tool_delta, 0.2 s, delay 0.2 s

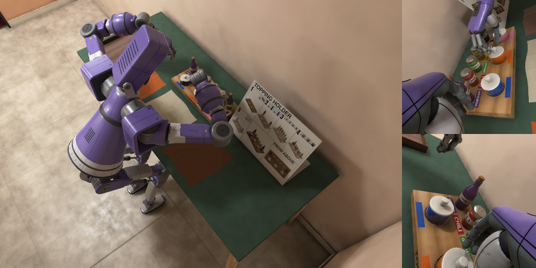R -26 1271 1063, 1 100 0, 9 0 100, 33, tips 15 23 124, 24 71 125, 6 71 125, -10 40 66. L -210 1219 1260, 0 100 0, -96 1 27, 52, tips 15 -13 124, 24 -80 125, 6 -80 126, -10 -40 66. Base. Camera 1367, -1 85 52, 100 1 0

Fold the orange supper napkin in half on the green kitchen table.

R512490468500500482524t500488500i500512500m500512500r500500500 L500500500500500500501t500499500i500500500m500500500r500500500 B500500500
